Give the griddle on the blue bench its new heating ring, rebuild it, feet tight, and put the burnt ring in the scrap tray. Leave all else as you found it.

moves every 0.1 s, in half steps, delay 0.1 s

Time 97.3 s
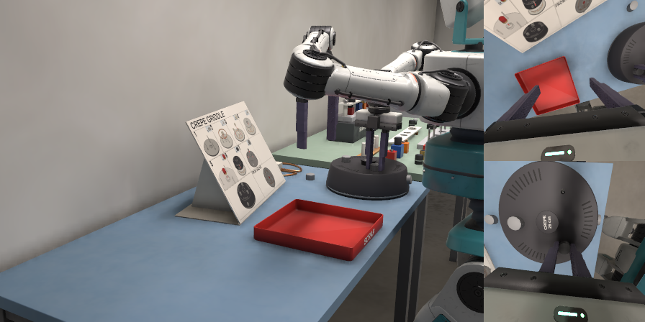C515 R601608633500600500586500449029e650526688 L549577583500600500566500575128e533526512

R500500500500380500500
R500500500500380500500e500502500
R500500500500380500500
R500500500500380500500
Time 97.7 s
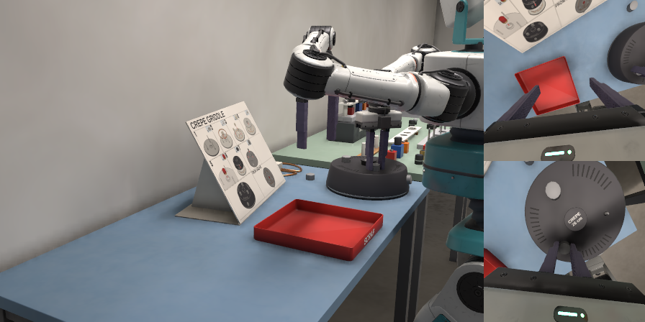C515 R601608633500600500594500535029e650528689 L549577583500600500566500575128e533526512

R500500500500380500500
R500500500500380500500
R500500500500380500500e497500497
R500500500500382500500
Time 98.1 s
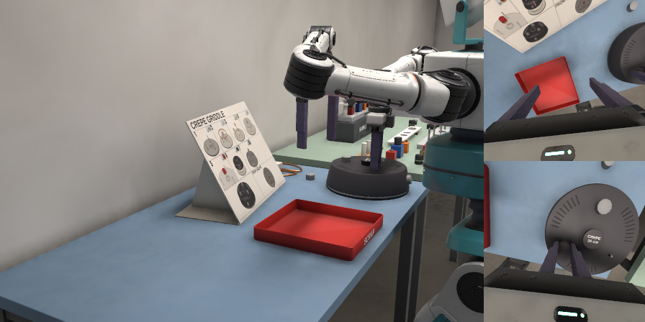C515 R601608633500600500530500595029e651530689 L549577583500600500566500575128e533526512

R500500500500390500510
R500500500500430500500
R499500498500474500500
hold
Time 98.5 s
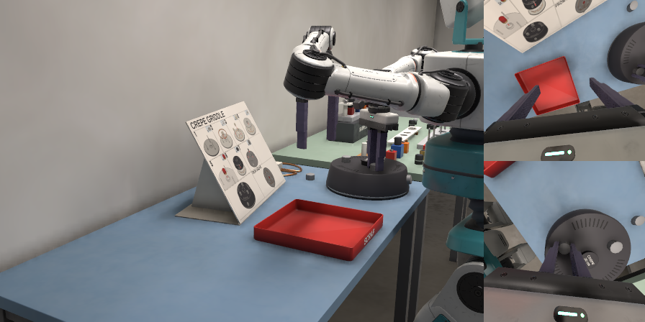C515 R601608633500600500458500591029e651531689 L549577583500600500566500575128e533526512

R500500500
hold
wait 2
R500500500500550500500
R500500500500600500500
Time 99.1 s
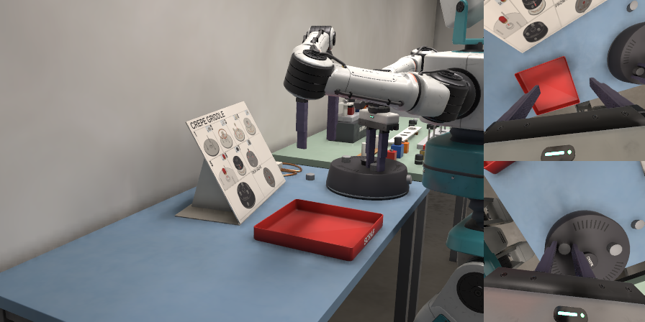C515 R601608633500600500456500590039e650531689 L549577583500600500566500575128e533526512

R500500500500618500500e499488498
R500500500500618500500
R500500500500620500500
R500500500500620500500
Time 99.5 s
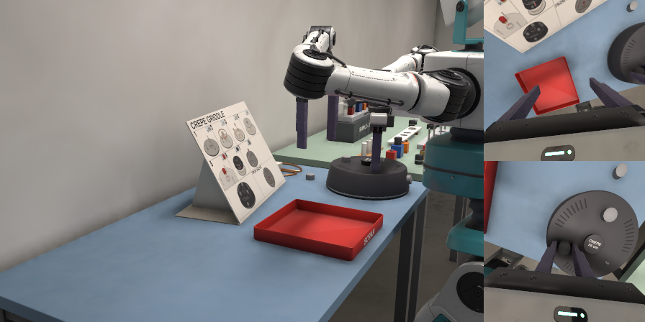C515 R601608633500600500535500594039e650529689 L549577583500600500566500575128e533526512

R500500500500620500500e499490498
R500500500500620500500
R500498500500620500500
R500500500500618500500
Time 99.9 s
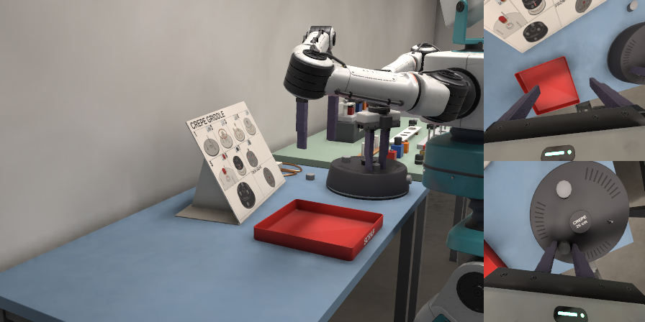C515 R601608633500600500595500530039e650528689 L549577583500600500566500575128e533526512

R500500500500618500500e499492498
R500500500500620500500
R500500500500620500500
R500500500500620500500e502488499
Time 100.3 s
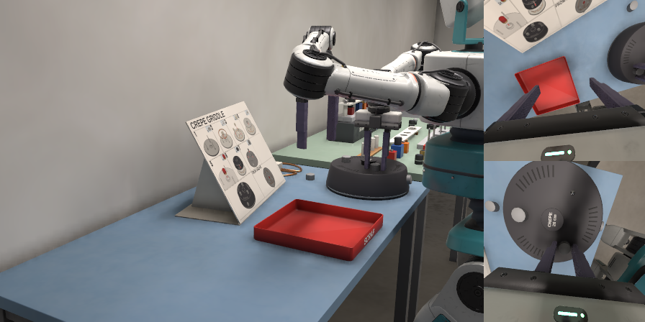C515 R601608633500600500583500445039e650526688 L549577583500600500566500576128e533526512

R500500500501620502500
R499500498501618502500
R500500500500618500500
R500500500500620500500e499486496
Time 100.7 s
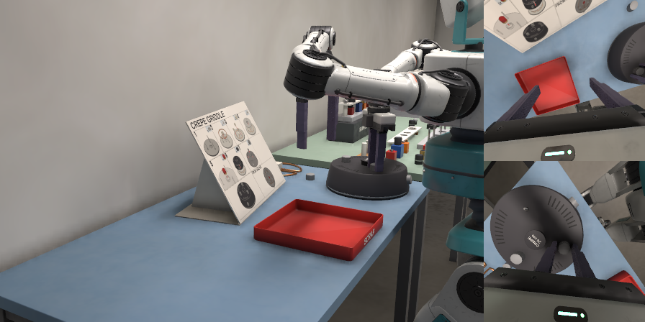C515 R601608633500600500509500400039e650525688 L549577583500600500566500575128e533526512

R500500500500620500500
R500500500500618500500
R500500500500620500500
R500500500500620500500e498484494
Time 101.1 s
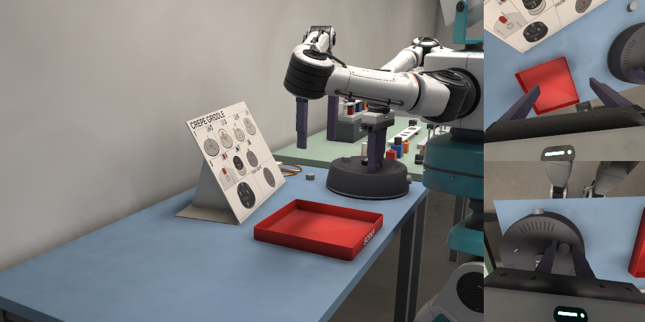C515 R601608633500600500428500431039e650522687 L549577583500600500566500575128e533526512

R500500500500618500500
R500500500500610500461
R500500500500570500500
hold
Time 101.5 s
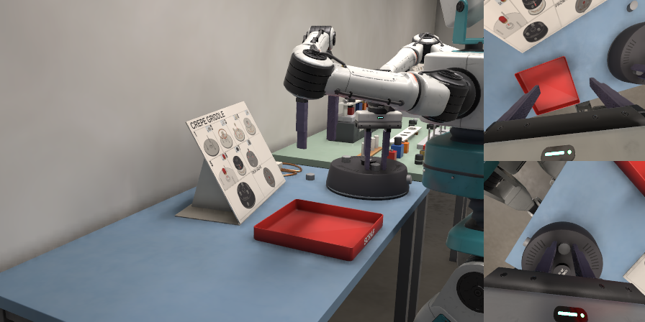C515 R601608633500600500401500511039e650520686 L549577583500600500566500575128e533526512

hold
hold
hold
hold
R500500500500450500500
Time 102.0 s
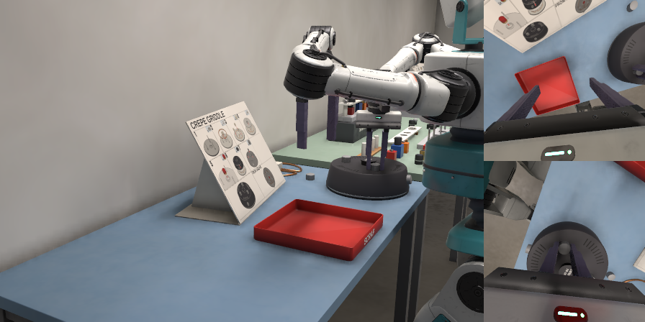C515 R601608633500600500402500522029e650519686 L549577583500600500566500575128e533526512

R500500500500400500500
R500500500500382500500
R500500500500380500500e501506502
R500500500500380500500
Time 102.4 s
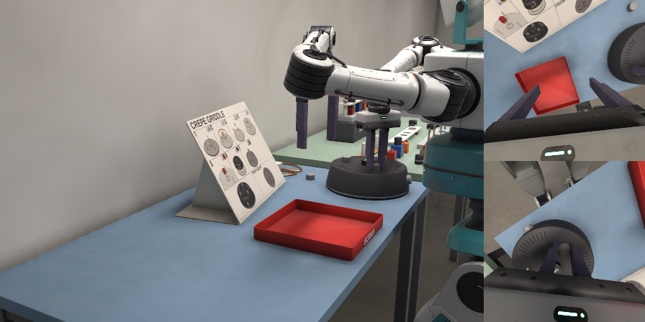C515 R601608633500600500411500454029e650522687 L549577583500600500566500575128e533526512

R500500500500380500500
R500500500500380500500
R500500500500380500500
R500500500500380500500e501508502
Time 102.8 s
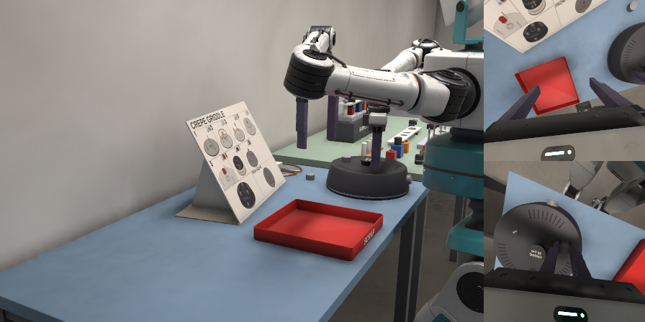C515 R601608633500600500481500402029e650524688 L549577583500600500566500575128e533526512

R500500500500380500500
R500500500500382500500
R499500498500382500500
R499500498500380500500e501502502
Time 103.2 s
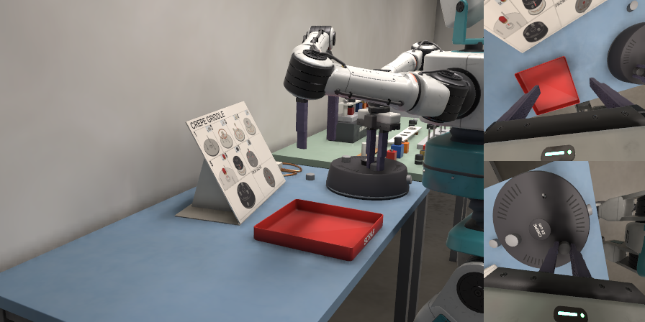C515 R601608633500600500565500424029e650526688 L549577583500600500566500575128e533526512

R499500498500380500500
R499500498500380500500
R499500498500380500500
R499500498500380500500
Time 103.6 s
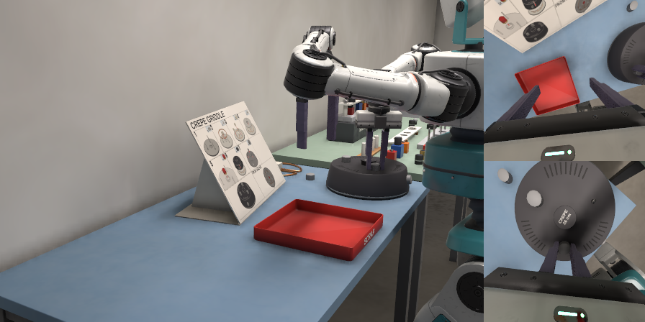C515 R601608633500600500600500503029e650527689 L549577583500600500566500575128e533526512

R499500498500380500500e500500500
R499500498500380500500
R500500500500380500500
R500500500500380500500
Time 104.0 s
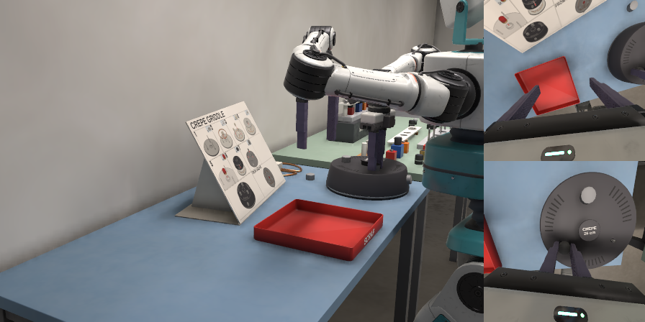C515 R601608633500600500559500580029e650529689 L549577583500600500566500575128e533526512

R500500500500380500500
R500500500500382500500
R500500500500390500510e500498500
R500500500500430500500
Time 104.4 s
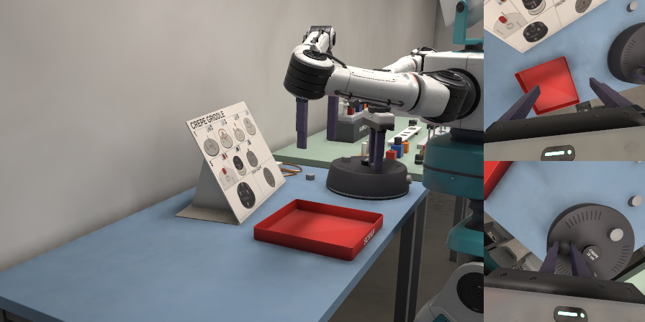C515 R601608633500600500475500597029e650531689 L549577583500600500566500575128e533526512

R500500500500474500500
hold
hold
hold
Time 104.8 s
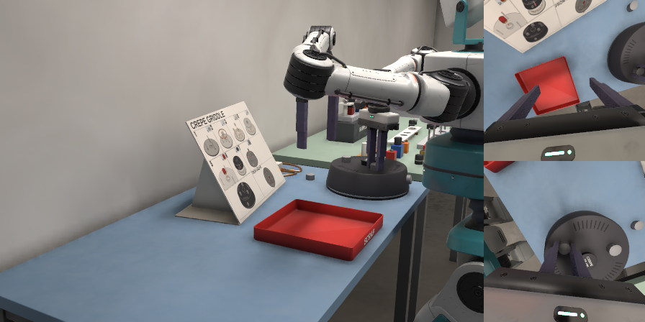C515 R601608633500600500455500589029e650530689 L549577583500600500566500575128e533526512

hold
hold
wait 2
R500500500500550500500
R500500500500600500500
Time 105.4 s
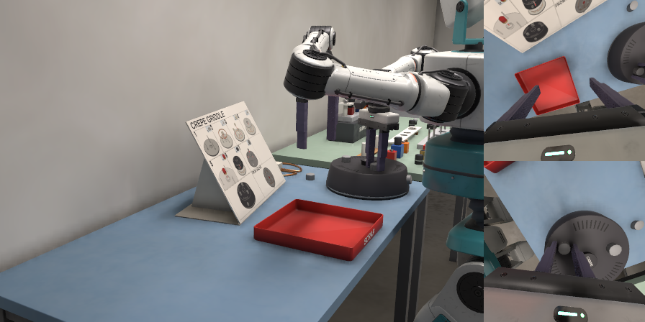C515 R601608633500600500455500590039e650530689 L549577583500600500566500575128e533526512

R500500500500618500500
R500500500500618500500
R500500500500620500500e499490498
R500500500500620500500
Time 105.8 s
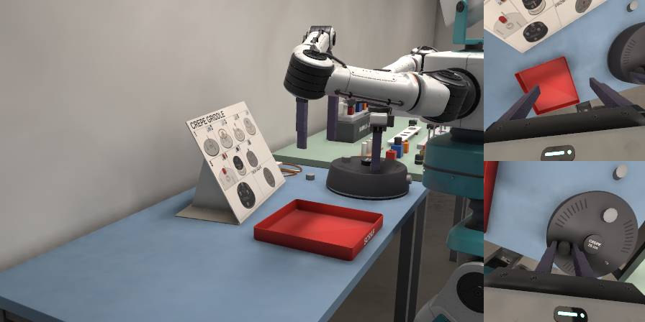C515 R601608633500600500534500594039e650530689 L549577583500600500566500575128e533526512

R500498500500620500500
R500500500500620500500
R500500500500620500500e499490498
R500500500500618500500
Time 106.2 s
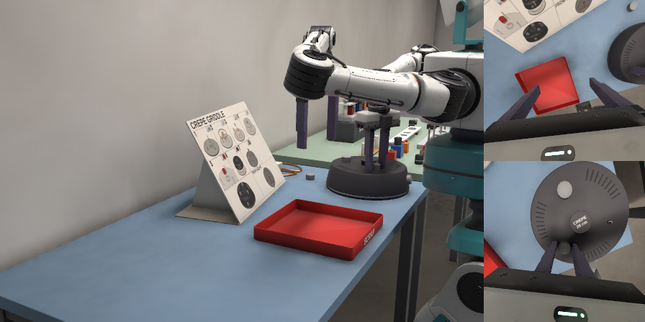C515 R601608633500600500595500531039e650529689 L549577583500600500566500576128e533526512

R500500500500618500500
R500500500500620500500e503492501
R500500500500620500500
R499500498501620502500
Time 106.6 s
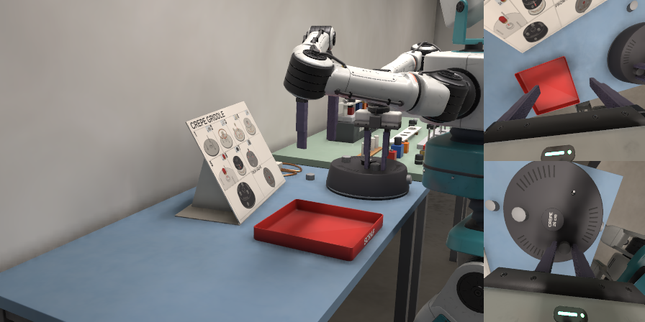C515 R601608633500600500584500445039e650527688 L549577583500600500566500575128e533526512

R499500498501620502500e502488499
R500500500500618500500
R500500500500618500500
R500500500500620500500e502488499
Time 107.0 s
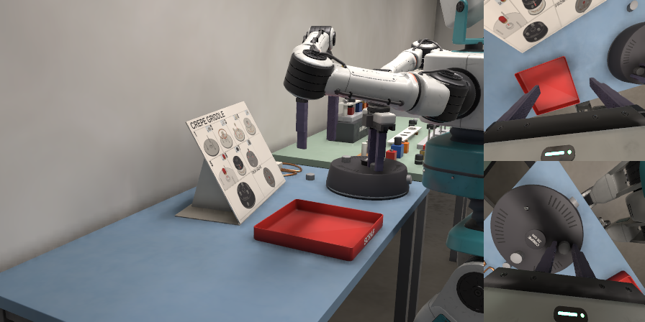C515 R601608633500600500510500400039e650525688 L549577583500600500566500575128e533526512

R500500500500620500500
R500500500500610500462
R500500500500568500500
hold
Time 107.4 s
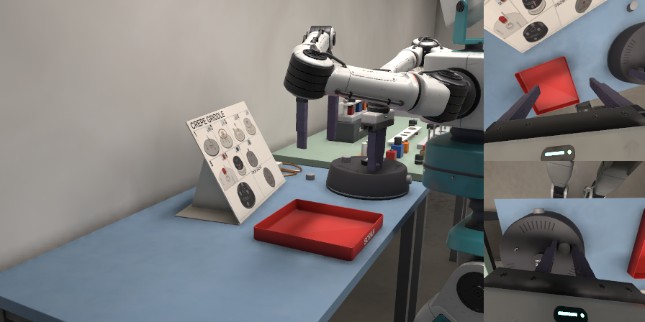C515 R601608633500600500430500429039e650523687 L549577583500600500566500575128e533526512

hold
R500500500500492500500
R500500500500450500500
R500500500500404500500e501504502
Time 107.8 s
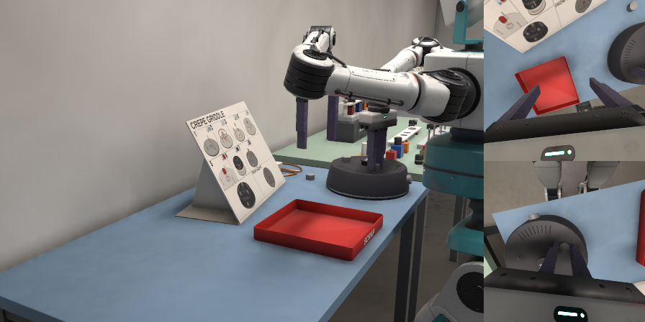C515 R601608633500600500424500435029e650522687 L549577583500600500566500575128e533526512

R500500500500384500500
R500500500500382500500
R500500500500380500500
R500500500500380500500e501508502
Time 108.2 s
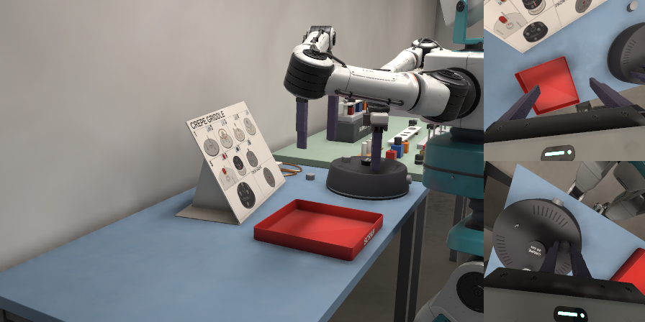C515 R601608633500600500493500400029e650524688 L549577583500600500566500575128e533526512

R500500500500380500500
R500500500500380500500
R500500500500380500500
R500500500500382500500e500504500
